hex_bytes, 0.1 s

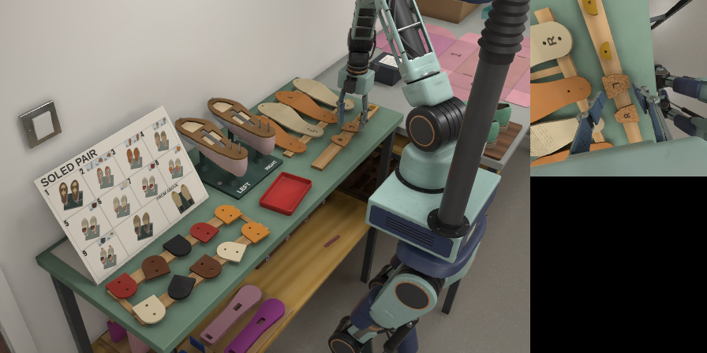R 276 959 1482, 0 100 0, 82 -1 -57, 63. Base. Camera 1006, 0 62 78, 100 0 0

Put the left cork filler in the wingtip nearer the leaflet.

8018008278148038018B0800800800
